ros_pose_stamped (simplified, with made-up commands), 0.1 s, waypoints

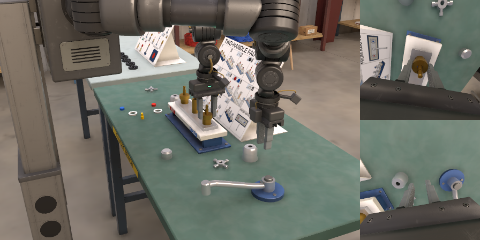R 515 -269 953, 0 0 -100, 1 -100 0, 29. L 433 -41 967, 0 0 -100, -100 -2 0, 37. Base. Camera -68 -1150 1505, 31 85 -42, 94 -35 -2
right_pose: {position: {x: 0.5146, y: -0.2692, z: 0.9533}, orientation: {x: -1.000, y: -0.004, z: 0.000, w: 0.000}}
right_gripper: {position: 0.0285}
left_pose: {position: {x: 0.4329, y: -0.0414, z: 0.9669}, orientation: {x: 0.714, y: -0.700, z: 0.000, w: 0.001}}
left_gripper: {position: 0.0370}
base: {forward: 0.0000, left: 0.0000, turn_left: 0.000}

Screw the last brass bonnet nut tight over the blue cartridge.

right_pose: {position: {x: 0.5148, y: -0.2688, z: 0.9531}, orientation: {x: -1.000, y: 0.002, z: 0.002, w: 0.002}}
left_pose: {position: {x: 0.4331, y: -0.0416, z: 0.9657}, orientation: {x: 0.507, y: -0.862, z: 0.001, w: -0.001}}
left_gripper: {position: 0.0000}
base: {forward: 0.0006, left: 0.0000, turn_left: 0.000}
